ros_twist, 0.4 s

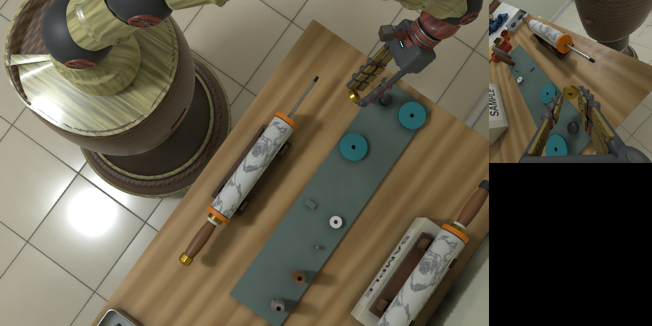R 520 267 79, -16 -63 -76, -69 62 -37, 32. Base. Camera 467 -99 1352, -6 7 -100, 83 56 -1

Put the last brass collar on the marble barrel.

twist: {linear: {x: -0.076, y: 0.055, z: -0.006}, angular: {x: -0.34, y: 0.43, z: 0.45}}
gripper: {position: 0.025}
cmd_vel: {linear: {x: 0.000, y: 0.000}, angular: {z: 0.000}}
